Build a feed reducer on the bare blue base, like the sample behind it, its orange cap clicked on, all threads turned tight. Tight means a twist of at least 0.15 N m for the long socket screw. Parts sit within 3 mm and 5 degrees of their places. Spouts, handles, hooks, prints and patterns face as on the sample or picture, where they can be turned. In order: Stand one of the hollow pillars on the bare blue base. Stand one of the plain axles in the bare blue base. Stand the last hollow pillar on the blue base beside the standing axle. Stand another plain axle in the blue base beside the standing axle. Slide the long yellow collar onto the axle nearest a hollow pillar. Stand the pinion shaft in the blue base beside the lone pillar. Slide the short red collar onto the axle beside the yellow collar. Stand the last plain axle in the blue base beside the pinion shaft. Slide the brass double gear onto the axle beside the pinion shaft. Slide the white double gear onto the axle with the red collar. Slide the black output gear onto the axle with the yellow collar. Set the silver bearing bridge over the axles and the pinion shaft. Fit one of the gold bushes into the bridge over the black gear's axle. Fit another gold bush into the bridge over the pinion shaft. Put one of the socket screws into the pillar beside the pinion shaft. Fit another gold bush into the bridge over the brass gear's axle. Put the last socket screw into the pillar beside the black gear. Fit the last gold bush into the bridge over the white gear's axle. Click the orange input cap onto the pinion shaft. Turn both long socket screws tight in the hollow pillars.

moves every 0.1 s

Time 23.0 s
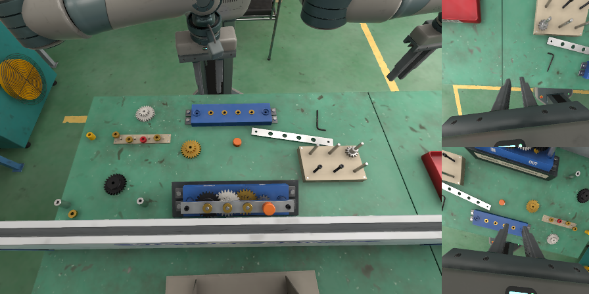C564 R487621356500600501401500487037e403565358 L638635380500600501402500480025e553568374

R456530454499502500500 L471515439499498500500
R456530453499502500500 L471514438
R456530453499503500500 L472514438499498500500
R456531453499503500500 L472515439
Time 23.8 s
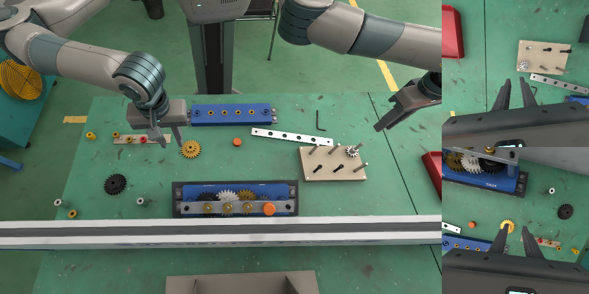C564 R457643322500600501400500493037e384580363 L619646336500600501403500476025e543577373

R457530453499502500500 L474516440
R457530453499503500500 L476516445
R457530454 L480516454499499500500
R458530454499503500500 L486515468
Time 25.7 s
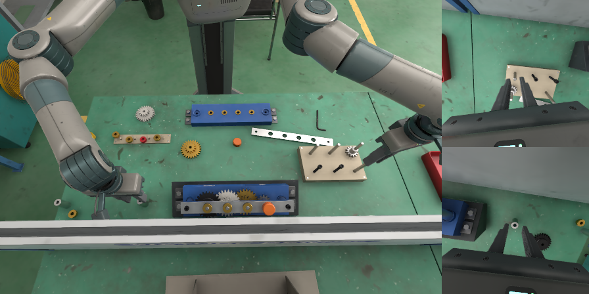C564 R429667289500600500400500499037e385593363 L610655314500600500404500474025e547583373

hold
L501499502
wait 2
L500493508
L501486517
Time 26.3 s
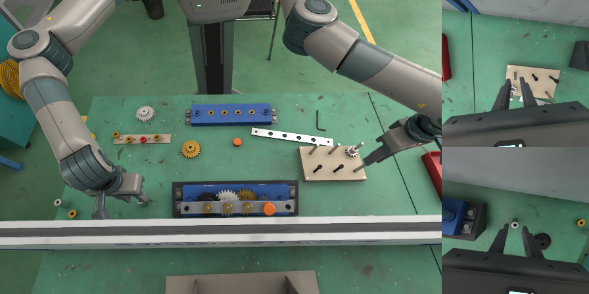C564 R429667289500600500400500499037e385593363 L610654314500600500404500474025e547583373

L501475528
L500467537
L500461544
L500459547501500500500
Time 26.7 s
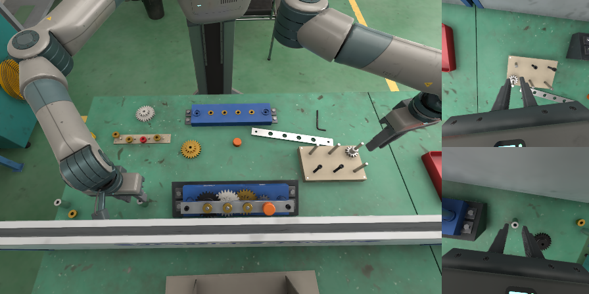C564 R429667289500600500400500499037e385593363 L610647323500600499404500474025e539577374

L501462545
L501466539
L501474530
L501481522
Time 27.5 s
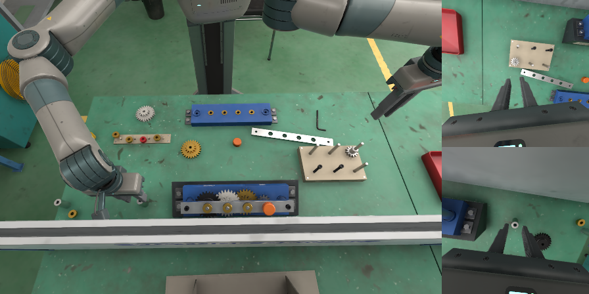C564 R429667289500600500400500499037e385593363 L610631340500600500404500474025e532569375

L501500502
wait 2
L509499506502503500500
L519498510505506499500
L533497516509510498500e531502495
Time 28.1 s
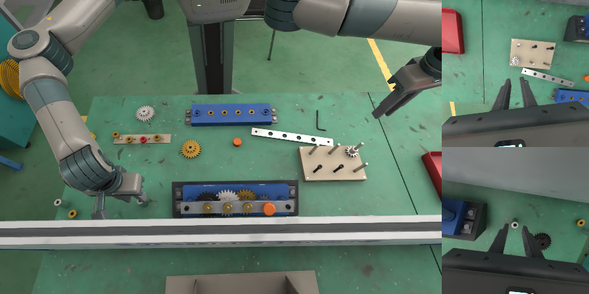C564 R429666289500600500400500499037e385593363 L611631342501600502403501476025e534569375

L543496520512513497500e540503494
L550496523514515497500e545504495
L553495525515517497500
L553495525515517497500
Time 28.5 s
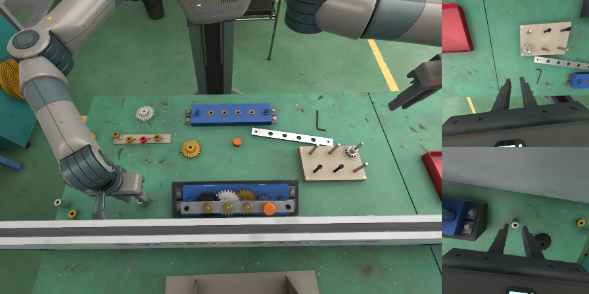C564 R429666289500600500400500499037e385592363 L626630348505598517400506493025e546570374

L553494525515517497500
L553495525515517497500
L554495525516517497500
L554495525515517496500
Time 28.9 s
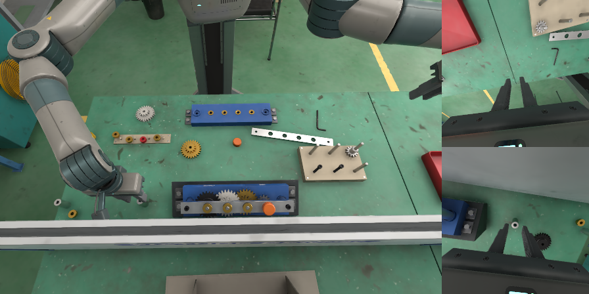C564 R429666289500600500400500499037e385593363 L643628356512594532401508513025e560573374

L554494525515517496500
L553494524515517496500
L552493523515517497500
L545495520513515497500
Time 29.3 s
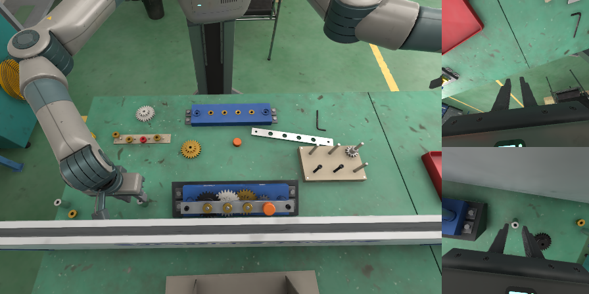C564 R429666289500600500400500499037e385592363 L661626364523587545406507534025e571577375

L536496517510511498500
L522497511506507498500
hold
hold
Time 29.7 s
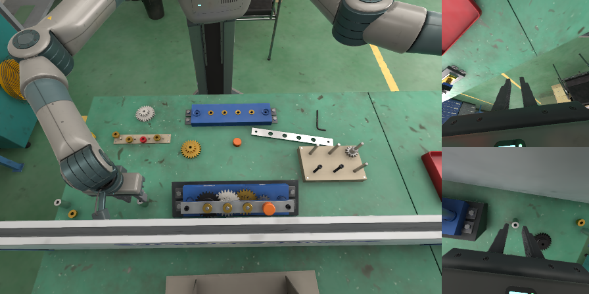C564 R429666289500600500400500499037e385592363 L670626368529582550410505543025e577580377

hold
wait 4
L499499501
hold
hold
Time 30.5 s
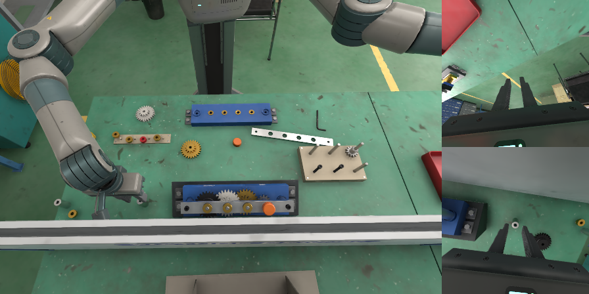C564 R429666289500600500400500499037e385592363 L670626368529582550410506544025e576580377

hold
L501494504504504500500
L503488505510508499500
L504477505518514498500
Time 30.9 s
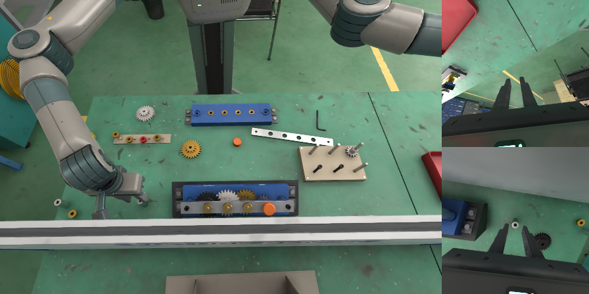C564 R429666289500600500400500499037e385592363 L671623369532578553413503549025e576580376

L504468503525519497500
Re505501497 L502457500532522498500e492510498
L499450496538523498500e491513498
L495446493543522498500e493516497
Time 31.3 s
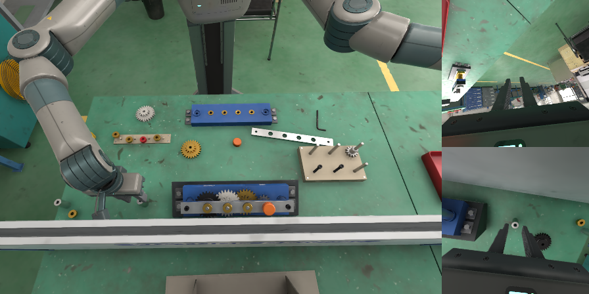C564 R429667289500600500400500499037e385592363 L671610368549555568427483566025e573583375

L490446490545519499500
L486448488547515499500
L483450486547511499500
L480452485549506498500
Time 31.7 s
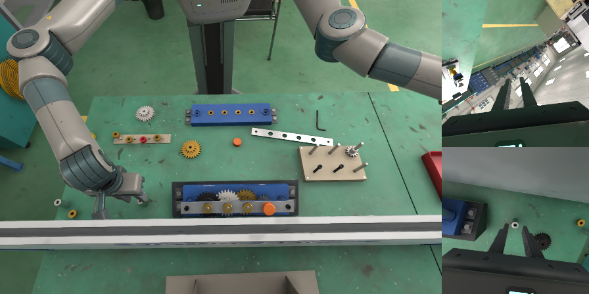C564 R429666289500600500400500499037e385592363 L668595365560522577438453562025e569590375

L478454484550502497500
L476458484551497496500
L476461484551492494500
L477466486550486492500
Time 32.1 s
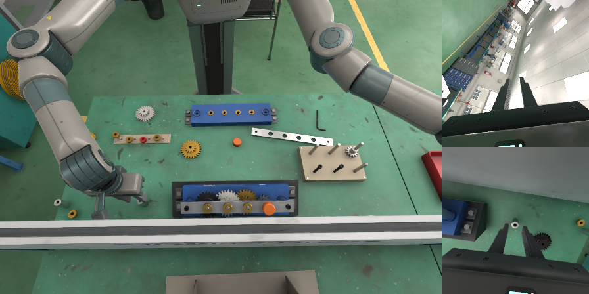C564 R429666289500600500400500499037e385592363 L659579358559470575435427521025e569601376

L480470487548482490500
L483476490546477487500
L486481491545473485500
L488486492543469482500
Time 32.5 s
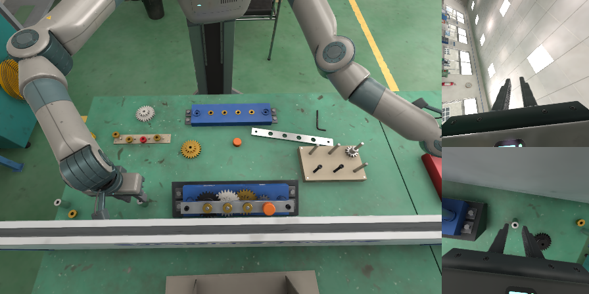C564 R429666289500600500400500499037e385592363 L654571353534428560429439466025e579614381

L489491491540467479500
L489496491537465476500
L489501492533464473500
L488505492529464471500
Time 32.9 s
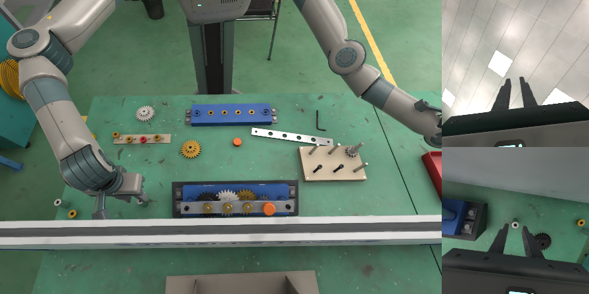C564 R429666289500600500400500499037e385592363 L650570349494405529441480422025e596624392

L488509492526465468500
L486514492522466465500
L484519492519466462500
L482524492515468459500
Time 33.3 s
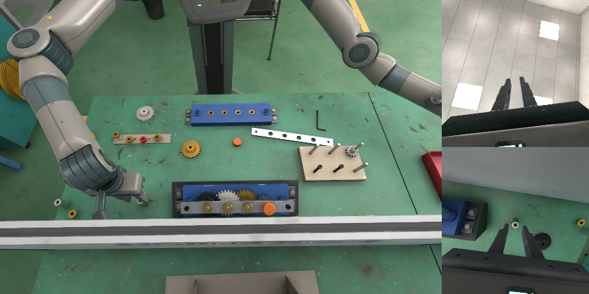C564 R429666289500600500400500499037e385592363 L646575345453412494476519405025e613627404

L481528493512471456500e538490530
L479531494507475454500e535484526
L477534496504479452500e533485526
L473537498499484450500e533484527
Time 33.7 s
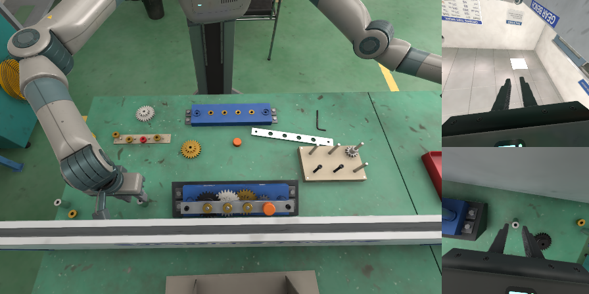C564 R429666289500600500400500499037e385592363 L641584342424441471513530406025e624624414

L471540499496489449500e532483529
L469541501493496449500e528478525
L468541502491501451500e525476521
L467540504488506452500e522474516
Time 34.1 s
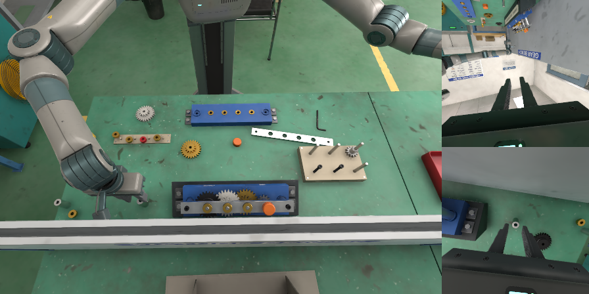C564 R429666289500600500400500499037e385592363 L630599342406495466534508406025e634619424

L468539505486511453500e518471513
L469537506484515454500e516468507
L471536506484519455500e512466503
L473534506483523457500e508466498
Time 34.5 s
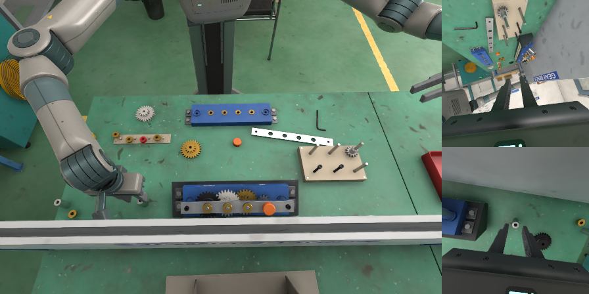C564 R429666289500600500400500499037e385592363 L620612343411540479513478403025e640610429

L477532505483526458500e503469493
L481529505483529460500e501468490
L483526502484532461500e497466486
L486522500485534462500e495464484
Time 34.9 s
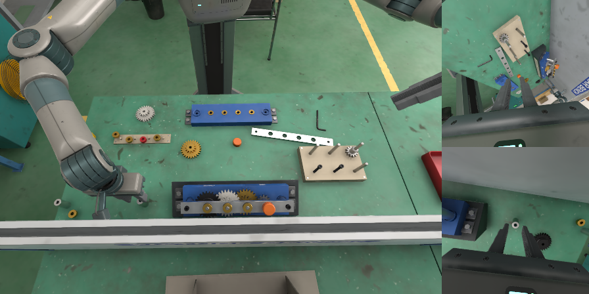C564 R429666289500600500400500499037e385592363 L614623344433574495468465412025e641600427

L489519497485536463500e492466481
L492515492486537464500e489466479
L493513487487538466500
L494511478489538467500e479476469
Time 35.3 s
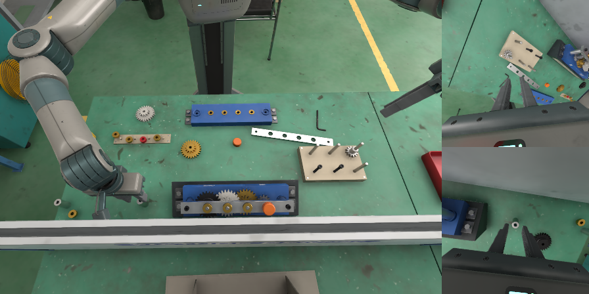C564 R429666289500600500400500499037e385592363 L611628340469595503424476440025e639589422

Re504500498 L494514469490537468500e474478466
L494525455492532473500e466487458
L494540445494526479500e460500455
L496552446496515488500
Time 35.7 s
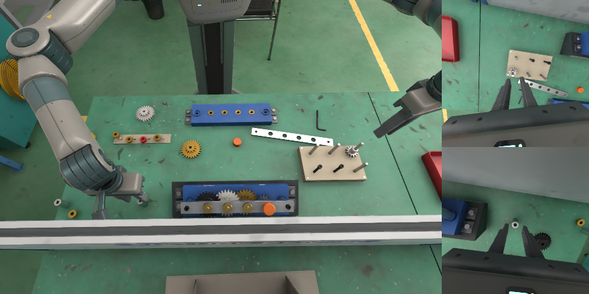C564 R429666289500600500400500499037e385592363 L610637325498600501404499473025e630584409

L497558455498506495500
L500550469499500500500
L500538482499498501500
L500522492499497501500
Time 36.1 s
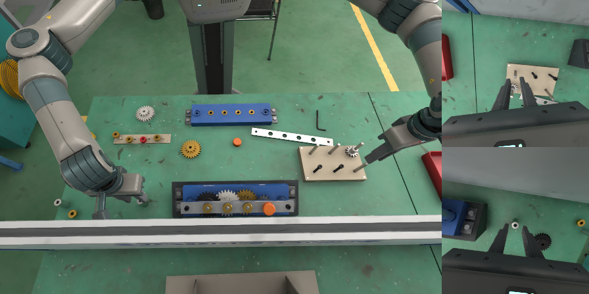C564 R429666289500600500400500499037e385591363 L610653315500600501403500475025e620590400

hold
hold
hold
hold
hold
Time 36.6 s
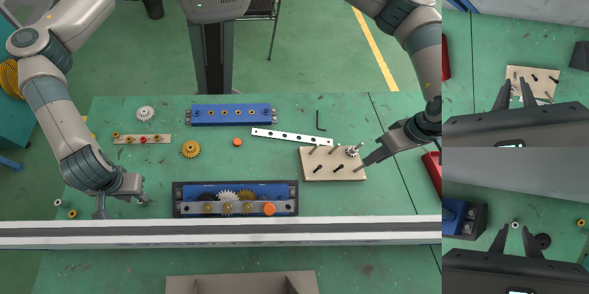C564 R429666289500600500400500499037e385591363 L610655314500600500404500473025e619591399

R500504501
R501510501499501500500
R501516501
R500518500
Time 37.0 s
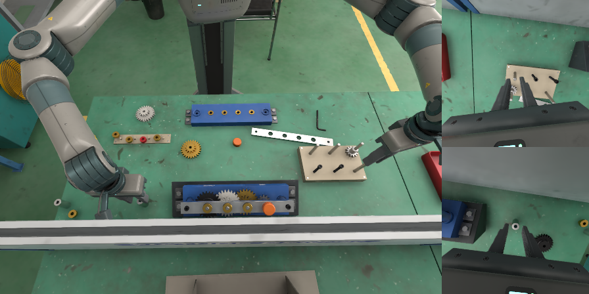C564 R430670289500600500400500500037e385593363 L610655314500600500404500473025e619591399

R500519501
R499518501
R500515501
R500512501
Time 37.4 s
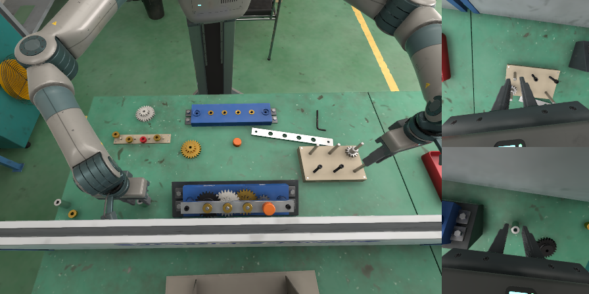C564 R429676289500600500400500500037e386596363 L610655314500600500404500473025e619591399

R500508501
hold
R500501501
hold
